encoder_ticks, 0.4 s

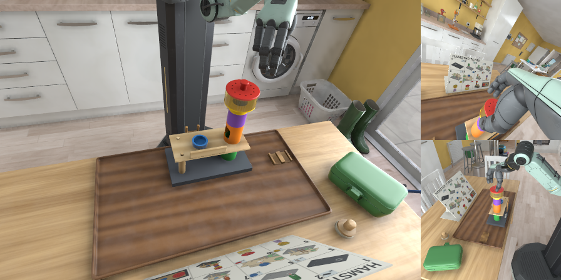R joints 1 -9 140 -40 -98 52, 445 -134 378, 21 -11 -97, 36 -92 18, 64, tips 19 15 148, 30 98 150, 8 98 150, -13 48 80. Torso joints 824. Base. Camera 748 -624 659, -49 48 -73, 63 77 9
2061,1944,3644,1598,930,2638,64,19,15,148,30,98,150,8,98,150,-13,48,80,824,0,0,2048

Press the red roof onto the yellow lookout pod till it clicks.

1962,1907,3640,1522,990,2760,65,19,14,148,30,98,150,8,98,150,-13,48,80,824,0,0,2048
